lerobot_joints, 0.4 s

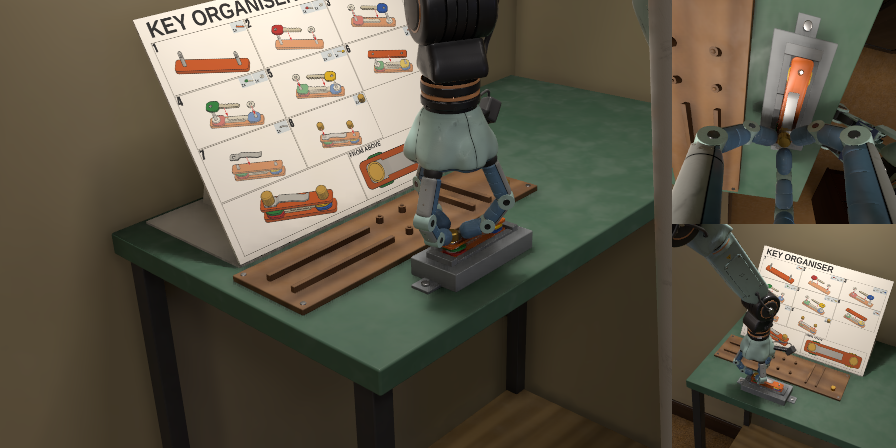R joints 27 32 108 5 33 167, 413 -221 44, 1 -1 -100, -95 31 -1, 17, tips 0 -17 133, 15 8 132, -14 8 133. Torso joints 292. Base. Camera -171 484 495, 67 -61 -43, -70 -71 -6
{"j1.pos": 27.1, "j2.pos": 31.6, "j3.pos": 108.4, "j4.pos": 5.3, "j5.pos": 33.2, "j6.pos": 167.0, "grip.pos": 12, "thumb_x.pos": 0.0, "thumb_y.pos": -16.9, "thumb_z.pos": 132.6, "index_x.pos": 14.6, "index_y.pos": 8.0, "index_z.pos": 132.5, "middle_x.pos": -14.3, "middle_y.pos": 8.4, "middle_z.pos": 132.5, "t1.pos": 291.5, "forward.pos": 0.0, "left.pos": 0.0, "turn_left.pos": 0.0}

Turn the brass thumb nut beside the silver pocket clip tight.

{"j1.pos": 27.1, "j2.pos": 31.5, "j3.pos": 108.5, "j4.pos": 5.3, "j5.pos": 33.3, "j6.pos": 129.2, "grip.pos": 13, "thumb_x.pos": 0.0, "thumb_y.pos": -17.0, "thumb_z.pos": 132.9, "index_x.pos": 14.7, "index_y.pos": 8.2, "index_z.pos": 132.4, "middle_x.pos": -14.8, "middle_y.pos": 8.5, "middle_z.pos": 132.9, "t1.pos": 291.5, "forward.pos": 0.0, "left.pos": 0.0, "turn_left.pos": 0.0}
